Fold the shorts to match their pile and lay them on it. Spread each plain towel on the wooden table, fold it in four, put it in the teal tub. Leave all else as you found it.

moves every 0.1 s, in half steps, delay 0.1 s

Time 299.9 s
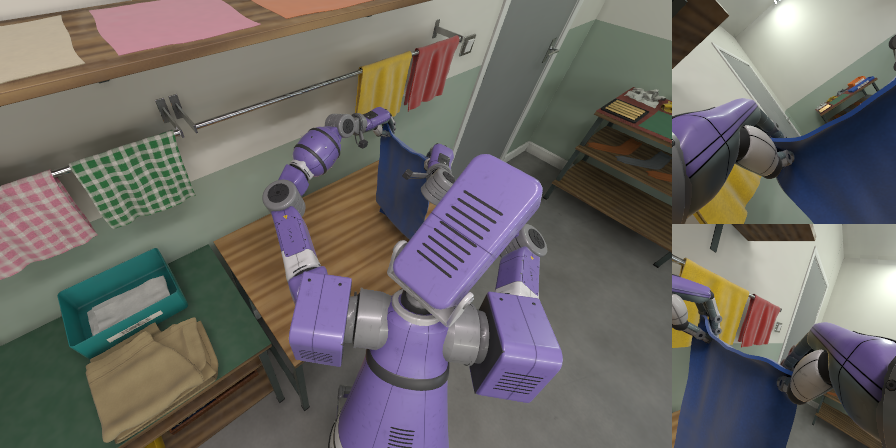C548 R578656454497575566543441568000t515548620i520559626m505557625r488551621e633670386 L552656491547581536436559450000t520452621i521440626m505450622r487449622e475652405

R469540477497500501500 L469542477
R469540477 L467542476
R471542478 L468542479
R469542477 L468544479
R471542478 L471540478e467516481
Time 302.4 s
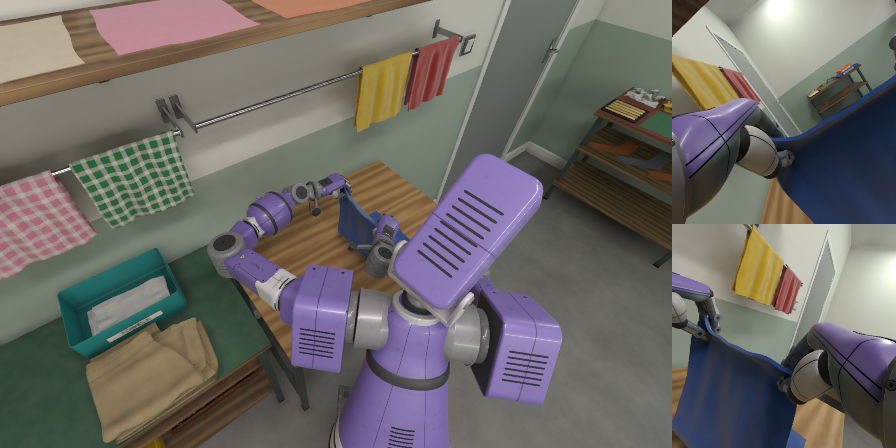C548 R545703430496577564544444570000t515548620i520559626m505557625r488551621e608704381 L518703467545583535435556449000t520452621i521440626m505450622r487449622e439674378

hold
hold
hold
hold
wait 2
B497502500
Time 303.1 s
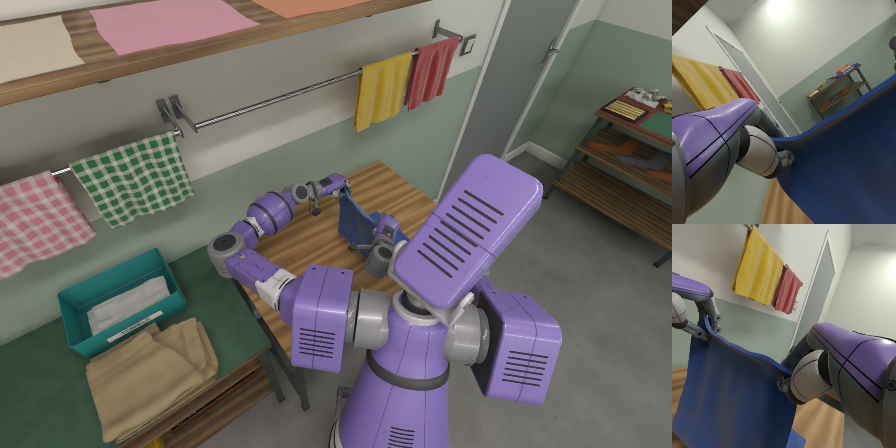C548 R545703430496577564544444570000t515548620i520559626m505557625r488551621e608704381 L518703467545583534435556449000t520452621i521440626m505450622r487449622e439674378

B490508500
B481516500
B472524500
B467528500
B465529501
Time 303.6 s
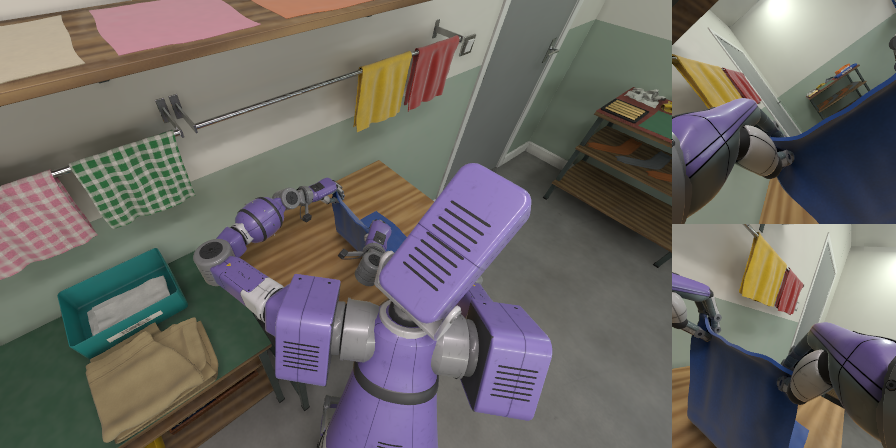C548 R536703422496577564544444570000t515548620i520559626m505557625r488551621e601704375 L509703459544583534435556449000t520452621i521440626m505450622r487449622e432674372

B469526501
B476520500
B485512500
L506502506499500502500
hold
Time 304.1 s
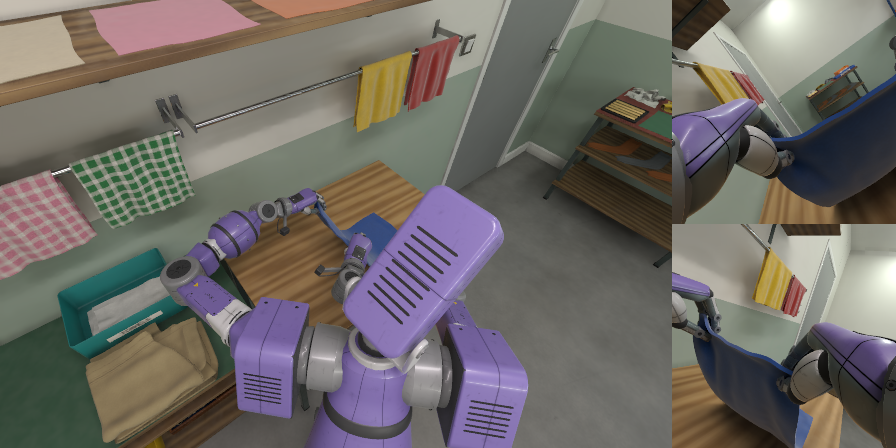C548 R522703410496577564544444570000t515548620i520559626m505557625r488551621e586704362 L495703447545582535435557449000t520452621i521440626m505450622r487449622e418674358

hold
R500500500
hold
L498500499
hold
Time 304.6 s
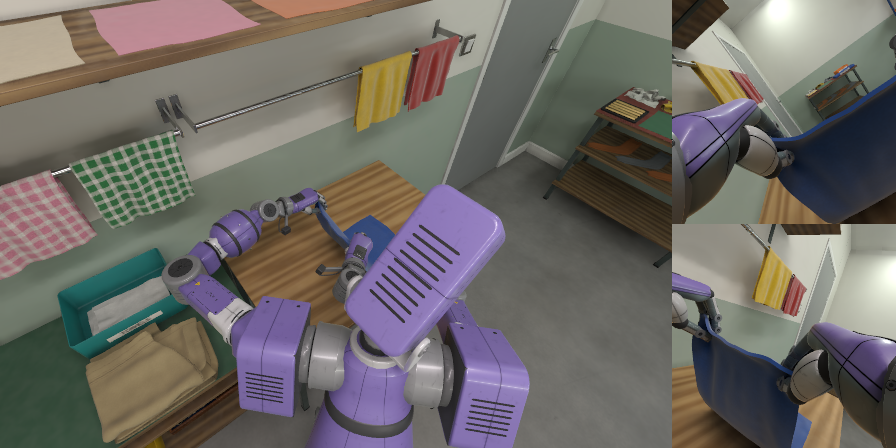C548 R523703410496577564544444570000t515548620i520559626m505557625r488551621e586704362 L496703448544583535435556449000t520452621i521440626m505450622r487449622e418674359

hold
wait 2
R500500500
hold
R498504499 L498504499
R496510495 L496510495
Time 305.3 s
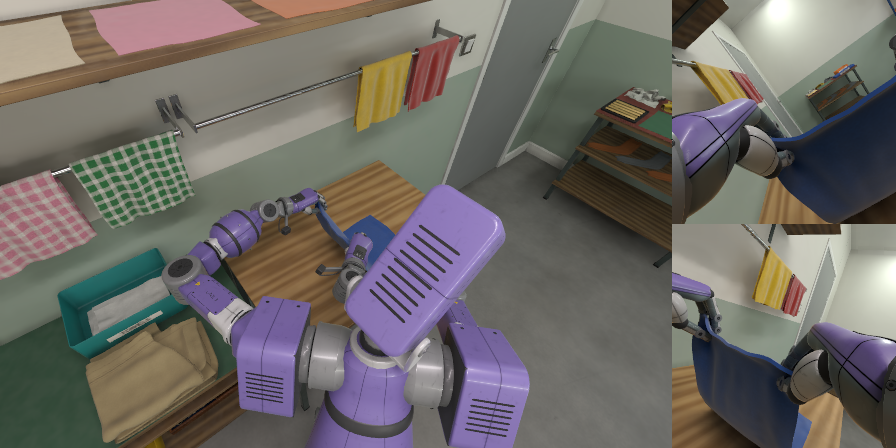C548 R523703411496577564544444570000t515548620i520559626m505557625r488551621e586704362 L496703448544583534435556449000t520452621i521440626m505450622r487449622e418674359

R491518492 L491518492
R487526490 L487526490
R485534487 L485534487
R481536485e484532477 L483538486
R480538484499500502500e478542466 L481540485
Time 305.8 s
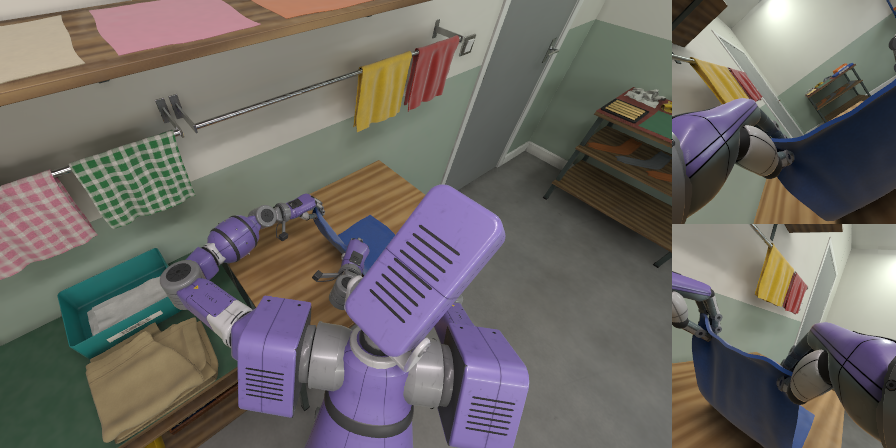C548 R520709408496577564544444570000t515548620i520559626m505557625r488551621e584707360 L493709445544583535435556449000t520452621i521440626m505450622r487449622e416676356

R481540485e477544464 L481540485499500502500
R480538486e480542463 L481538485
R480540486e478540462 L482540483
R481538485e479536460 L481540485
R481540485e480534458 L483540486
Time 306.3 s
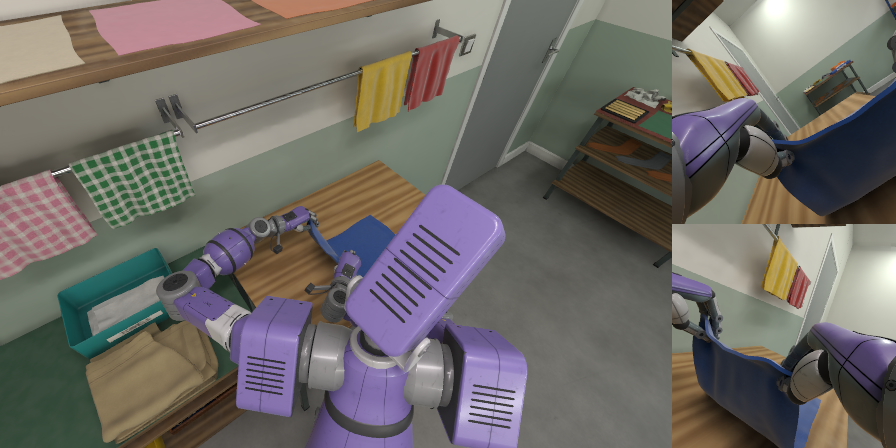C548 R515720404495577563545445571000t515548620i520559626m505557625r488551621e578718351 L488720441543583534434555449000t520452621i521440626m505450622r487449622e414681351

R480538486e478532457 L483538486499502502500
R480540486e479530456 L483540486
R483538486497500501500e482522464 L482538487
R481538485 L480540486497500501500
R480538486499500502500 L480540486
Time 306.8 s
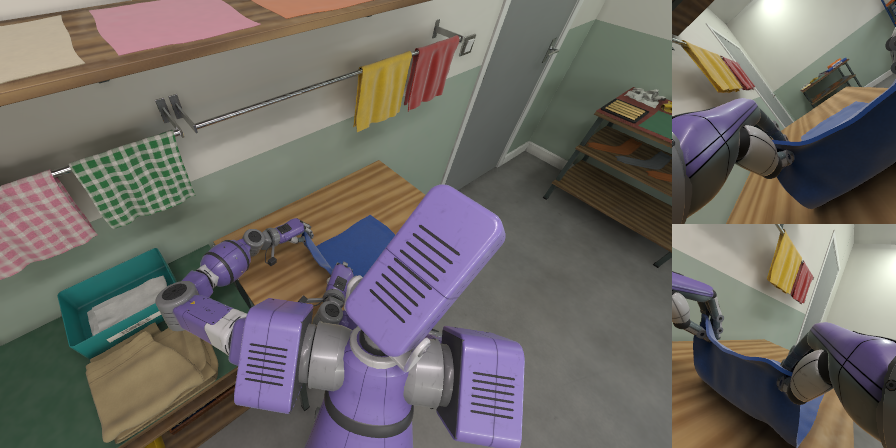C548 R510731400495578562545446571000t515548620i520559626m505557625r488551621e573727339 L483730437543584534434555449000t520452621i521440626m505450622r487449622e414685347

R482540487499500502500 L480540486498500503500
R482540487497500501500 L482538487
R480538486496500502500 L482538487498500503500e503524483
R480540486 L481540485e506528482
R482538487499500502500 L481540485497500501500e505524484
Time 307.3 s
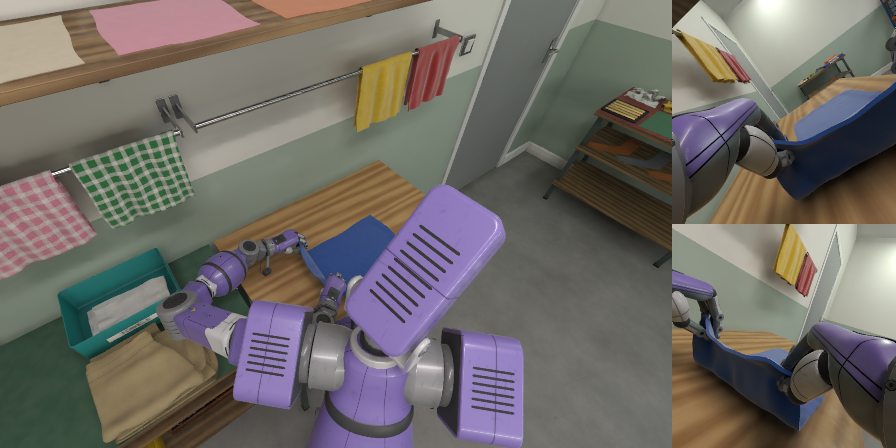C548 R504741397494579561546448572000t515548620i520559626m505557625r488551621e569729334 L478741433541585532432552448000t520452621i521440626m505450622r487449622e414691343

R482536487496500502500 L482538487
R482534487 L485534489498500503500
R487528490e490500494 L486528492
R492520493e494500499 L491520492
R496512495499500502500 L493512496
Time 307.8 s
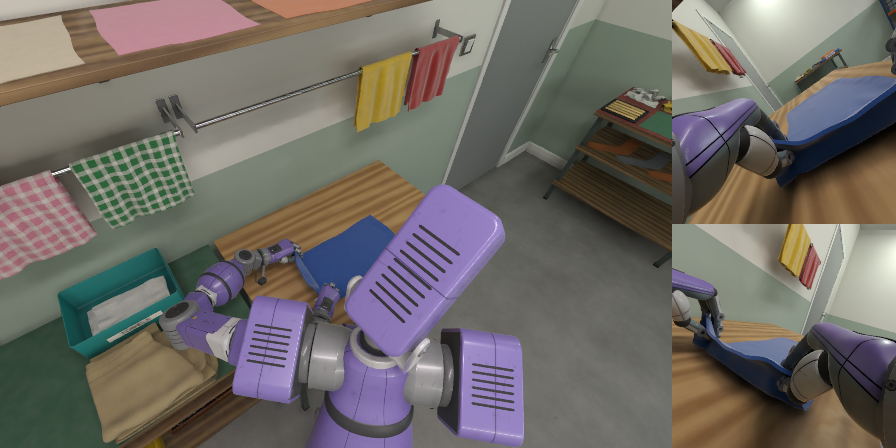C548 R500751393494580560546449573000t515548620i520559626m505557625r488551621e565731331 L473751430540586531432550447000t520452621i521440626m505450622r487449622e415696339

hold
hold
hold
hold
R498500499t504521488i500478490m500490495r500501500 Lt500477487i499523490m500504498
R497498498t502507497i500487495m500495497r500504501 L498500499t498491496i499514495m499499500r500496500
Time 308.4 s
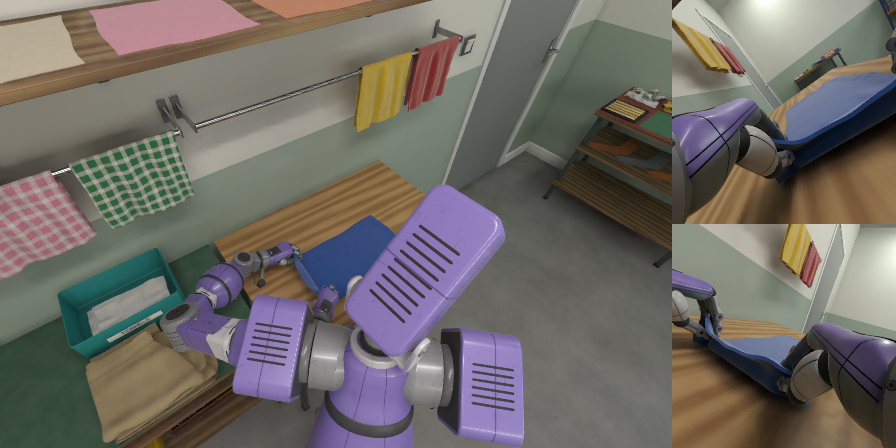C548 R499753393493580559547450573000t515548620i520559626m505557625r488551621e565731331 L472752429540586531432550447000t519452621i521440626m505450622r487449622e415696339

R497498498t501490503i502498499m500502500r500508501 L497500498t496509502i502503498m499491502r500492500
R497500498t501486504i502501499m500503500r500508500 L498500496t496512503i503503499m499492503
R497500498t500481504i501505499m500507500r500509500 L498500496t494519503i502498499m500486503r500491500
Rt500488502i501504500m500503500r500503500 Lt496514503i501498500m500493502r500496500
R498500499t500492501i500506501m500506501r500506500 L496498500t499510501i500493500m500493500r500493500
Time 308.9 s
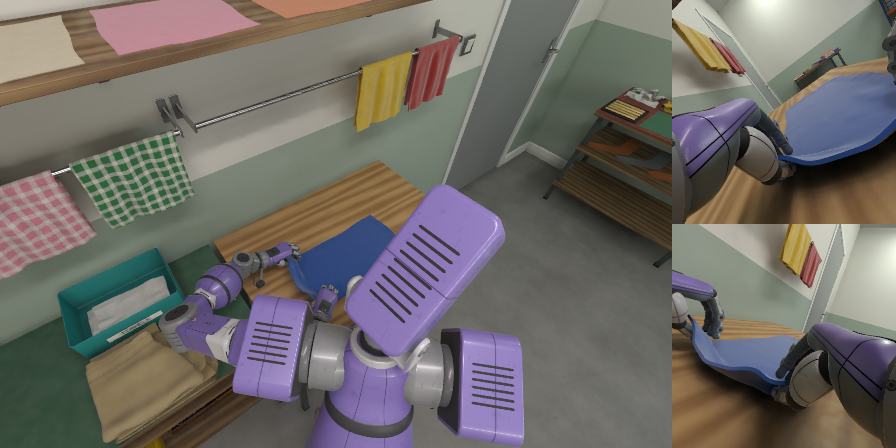C548 R498752392493580559547450573015t515532624i521562625m504562625r488562622e564731330 L472752428540586531432550447013t515467624i521440625m504438625r487439622e415696338

R497500498m500504500 Lt500504500r500495500
Rt500499500i500503500 L498500499t501501499
hold
hold
hold
R497498498 L495496497e500502493
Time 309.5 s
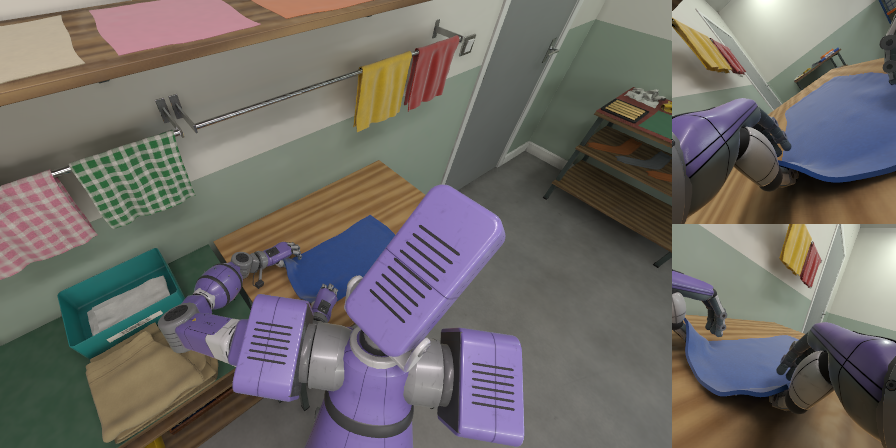C548 R497752392493580559547450573024t515527624i521566625m504566625r488567622e563731330 L471752428540586531432550447024t515473624i521434625m504434625r487433622e415696338

R492494493t500499500i500501500m500501500r500501500 L491492492i500499500m500499500r500499500e495500488
R485490487 L485490487e490494485
R481486485t500498500i500502500m500502500r500502500 L480488486t500502500i500498500m500498500r500498500e489490482
R479480485 L479480485e487484483
R479476485t500497500i500502500m500502500r500503500 L479476485t500503500i500497500m500497500r500497500e486482480
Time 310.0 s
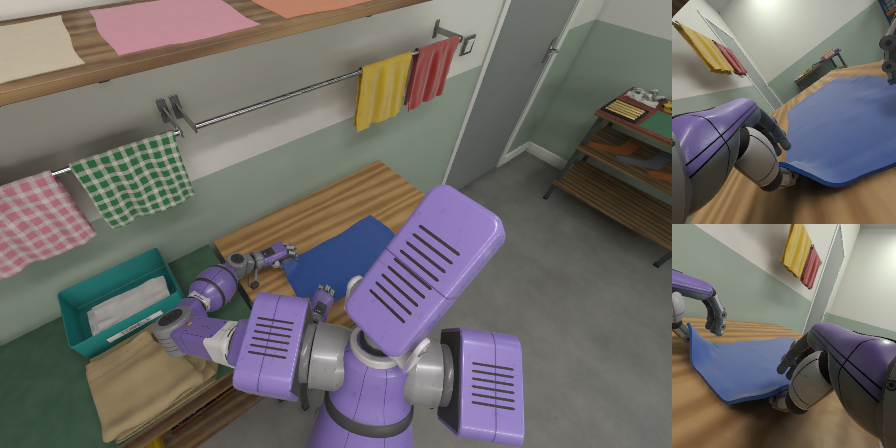C548 R494750389493580559547450573027t515526624i521568625m504568625r487568622e561731330 L468749426540586531432550447027t515474624i521432625m504432625r487432622e413695335

R482472487i500502500r500502500 L482472487m500498500e486484480
R485468489t500498500i500502500m500502500r500502500 L487466490t500503500i500497500m500498500r500497500e488484484
R490464494t500498500i500502500m500502500r500502500 L492464493
R495462497t500498500i500502500m500503500r500502500 L495464497t500503500i500498500m500498500r500498500
R500464500t500498500i500502500r500502500 L498466499m500498500
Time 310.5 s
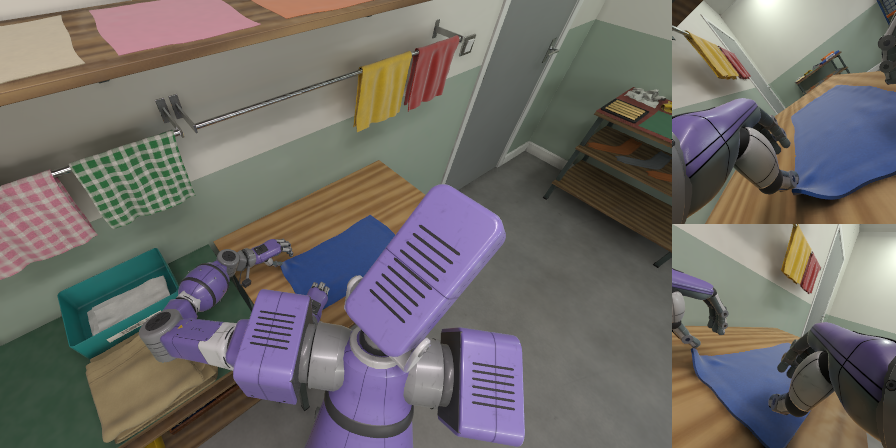C548 R490741386493580559547450573033t515523624i521571625m504571625r487572622e556729330 L464741423540586531431550447034t515478624i521429625m504429625r487428622e409689330

R498462499t500497500i500502500m500502500r500502500 L498462499t500502500i500498500m500497500r500498500
R498466499i500502500e492492514 L498466499
R500468500t500498500i500502500m500502500r500502500 L500468500t500502500i500498500r500498500e495488497
R500476500m500501500 L500476500
R500484500 L500484500
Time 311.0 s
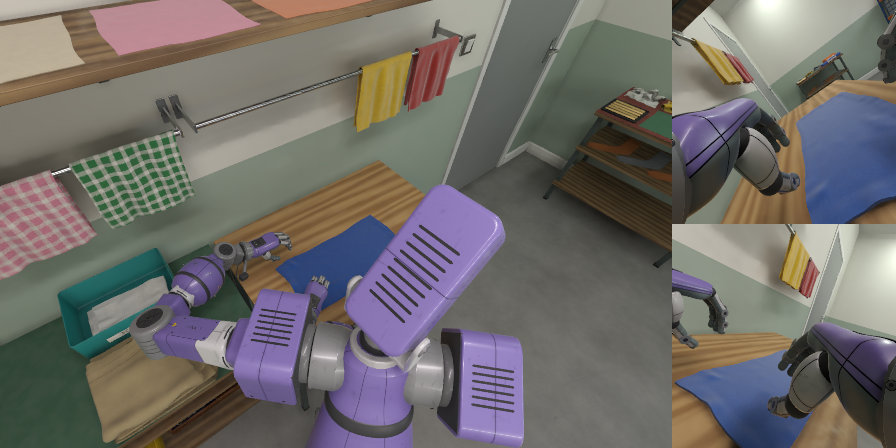C548 R490732386493580559547450573039t515520624i521574625m504574625r487575622e554727333 L463732423540586531432550447039t514480624i521426625m504426625r487425622e407683329

R500492500 L500490500
hold
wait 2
B501499501
B502497504
B503493509
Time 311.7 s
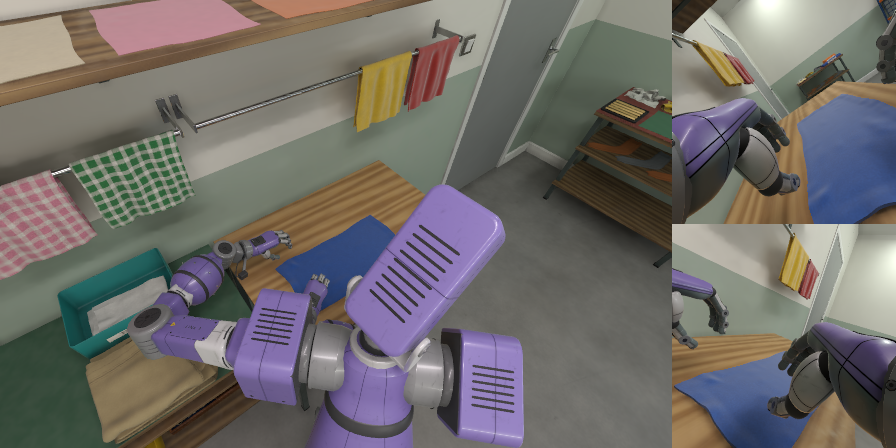C548 R490730386493580559546450573040t515520624i521574625m504574625r487575622e554727333 L463730423540586531432550447040t514481624i521426625m504426625r487425622e406682329

B505489514
B508485518
L502500501 B510482522
B512479526
B513476531
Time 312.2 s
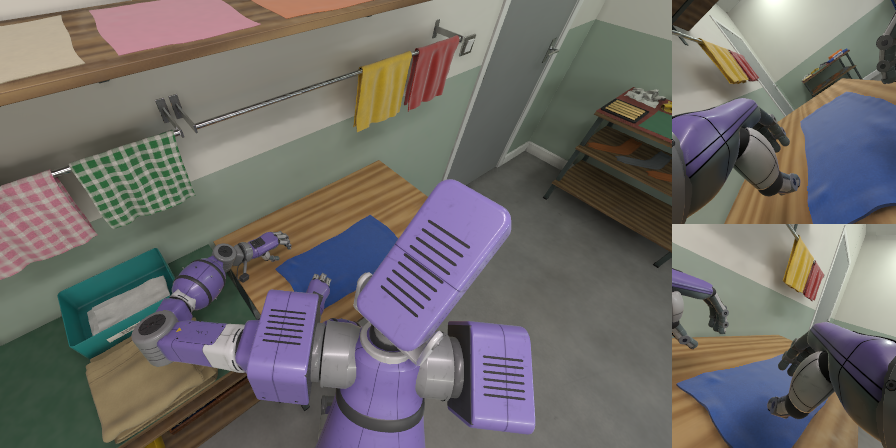C548 R491730386490580559542450576040t515520624i521574625m504574625r487575622e558727337 L463730421538586533435550443040t514481624i521426625m504426625r487425622e411682325

B514474534
B516472537
B518469541
B519467543
B520465545
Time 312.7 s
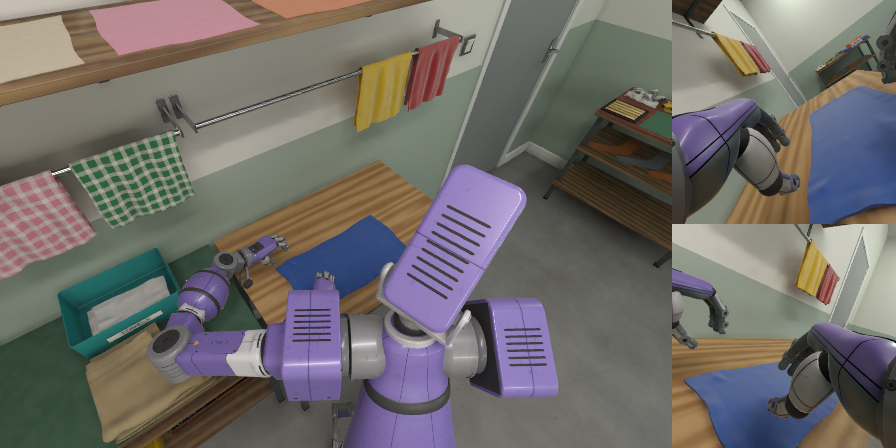C548 R494730388482580557532450581040t515520624i521574625m504574625r487575622e567727348 L461730418533586538443550435040t514481624i521426625m504426625r487425622e423682316

B520464546
B520463547
B521463548
B522463548
B521463548
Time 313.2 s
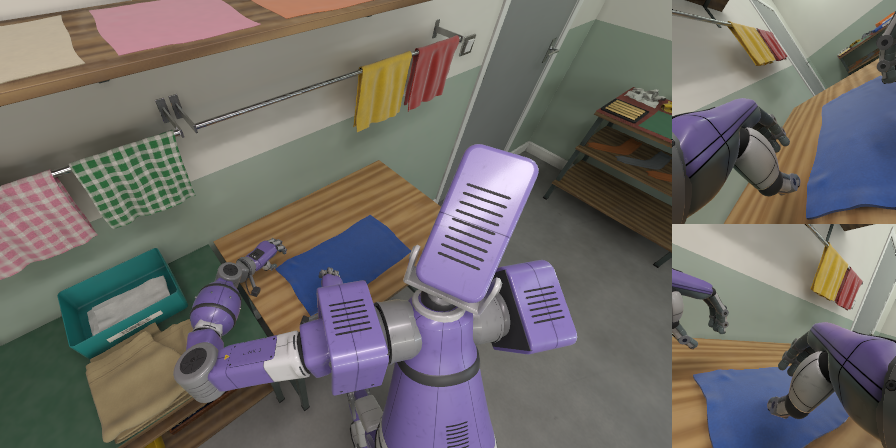C548 R498730390472580553517450585040t515520624i521574625m504574625r487575622e577727364 L460730414526586543455550426040t514481624i521426625m504426625r487425622e441682307

B521464547
B521464547
B520465546
B519466544
B517469540
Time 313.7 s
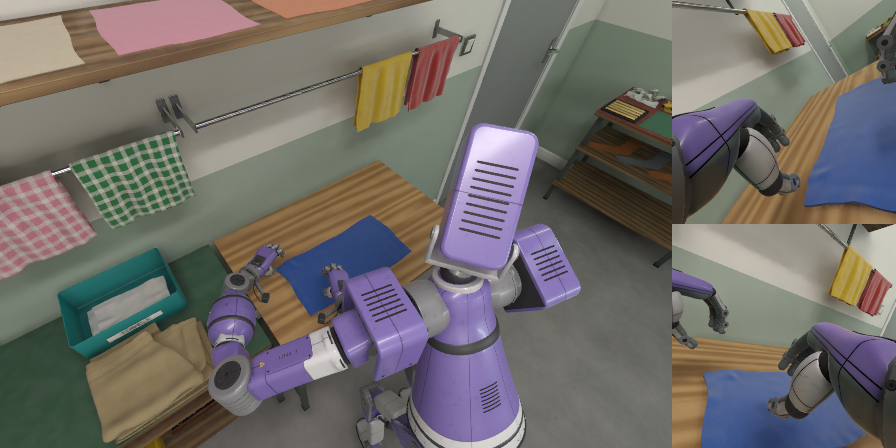C548 R502730393463580547501450587040t515520624i521574625m504574625r487575622e584727381 L460730410518586547470550419040t514481624i521426625m504426625r487425622e460682301

B516470538
B515473535
B514475532
B512478528
B510482523
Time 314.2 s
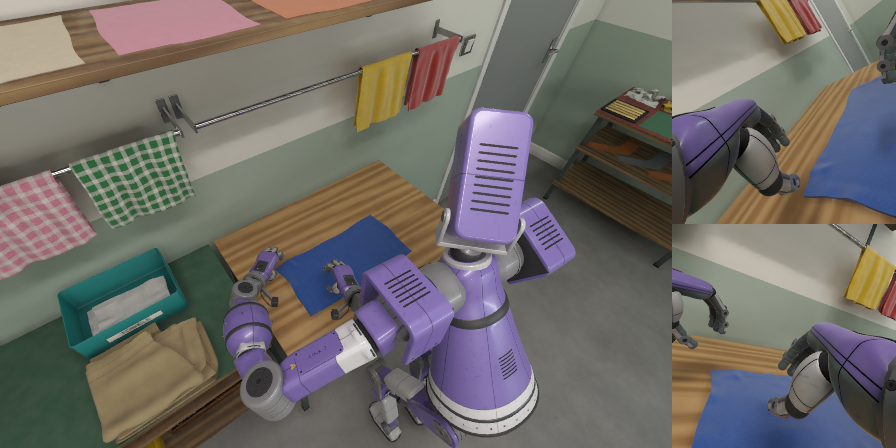C548 R504730396457580541489450586040t515520624i521574625m504574625r487575622e587727396 L460730407511586549481550416040t514481624i521426625m504426625r487425622e476682298

B508485519
B506488516
B504491511
B503495506
hold
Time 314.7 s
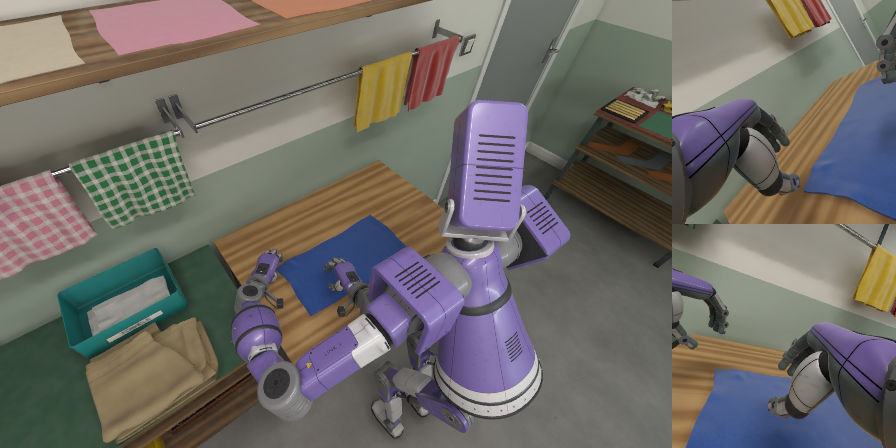C548 R505730397454580538483450585040t515520624i521574625m504574625r487575622e588727403 L461730405507586550487550414040t514481624i521426625m504426625r487425622e484682298

hold
hold
hold
hold
hold
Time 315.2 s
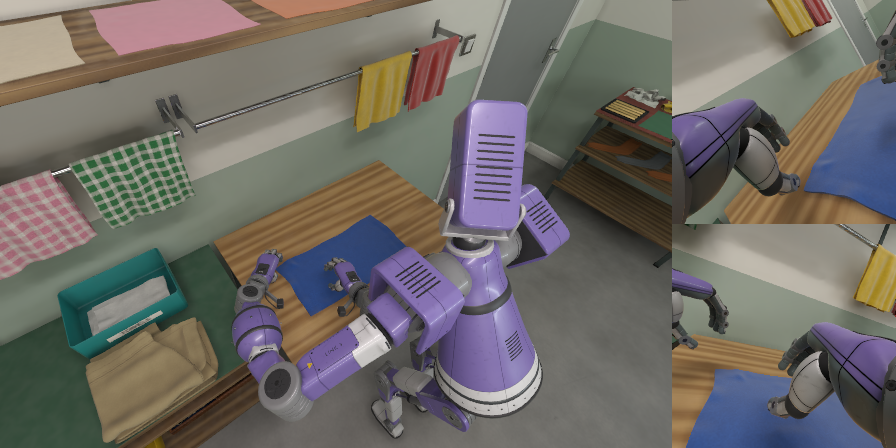C548 R505730397454580538483450585040t515520624i521574625m504574625r487575622e588727403 L461730405507586550487550414040t514481624i521426625m504426625r487425622e484682298

R498500499499494497500 L499500502497502501500
R498500496499488495500 L500500504497506501500
R496500495498482492500 L499500509496508502500
R494500494496476491500 L501502510494510503500
R494500494495470488500 L502500513492514502500
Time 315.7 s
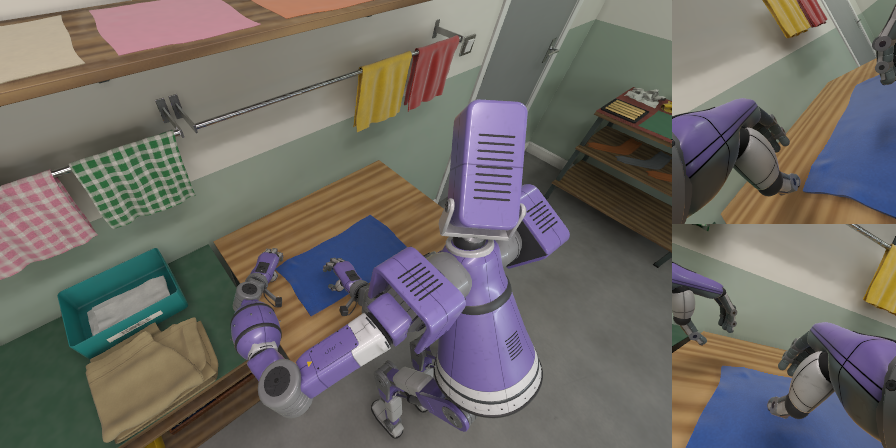C548 R504730396454582533474452584040t515520624i521574625m504574625r487575622e589727405 L461730406508588548484548414040t514481624i521426625m504426625r487425622e483683300

R495498493495468485500 L502500513492514502500
R493498492495466485500e505494535 L501502514491514504500
R492500491495466488500e498486547 L501502514491516504500
R491498492494466487500e491476555 L501502514491516504500
R492498493495466485500e489472556 L501502514491514504500
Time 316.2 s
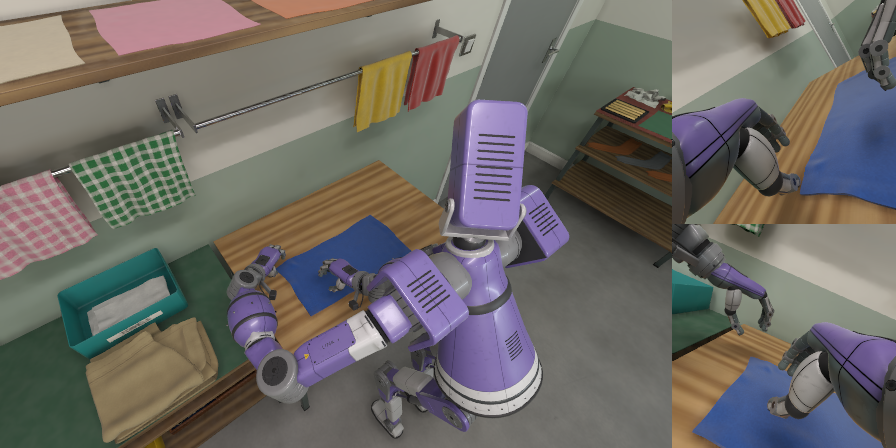C548 R503730393457589516445460573040t515519624i521574625m504574625r487575622e590726414 L461731409511591539470541414040t514481624i521425625m504426625r487425622e481686307

R493498492495468485500e489468556 L501500514492514502500
R491500492495466485500e487464555 L502500513492516502500
R489500491495466485500e488460553 L500502512491514504500
R490500494495466485500e488456553 L502504513491514504500
R490498494494468487500e488454549 L502502513491514504500
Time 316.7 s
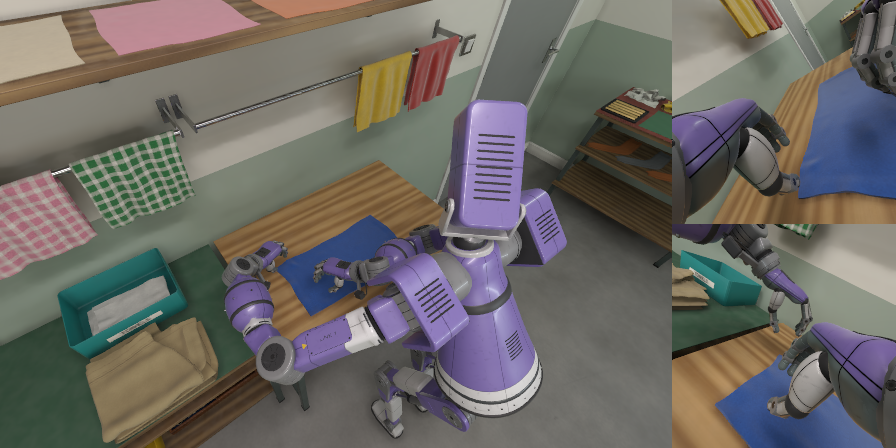C548 R501731390468595499419473552040t515519624i521574625m504574625r487575622e587717429 L461731412514595529457532416040t514481624i521425625m504426625r487425622e479689317

R489500496494468487500e490462538 L502502513491514504500
R488500493500466488500 L501502510493514505500
R488502493503466490500 L501504510493516505500
R487504495505466491500 L502504508494514503500
R487508495506466494500 L502508508495514504500
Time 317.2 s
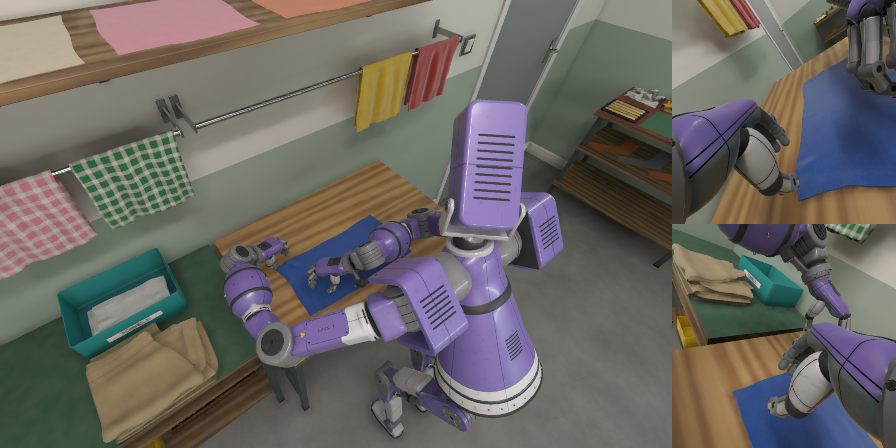C548 R498731388481598490404484524040t515519624i521574625m504574625r487575622e584707438 L462732415513597520444524421040t514481624i521425625m504426625r487425622e477690326

R485510494507466495500 L502510508494514506500
R485512494508464493500e483468513 L502512508494514506500
R486512492507464492500e479456516 L501510510495514504500
R486514492507466492500e476450514 L502512508495514504500
R485516494507466492500e475456507 L502512508494514506500
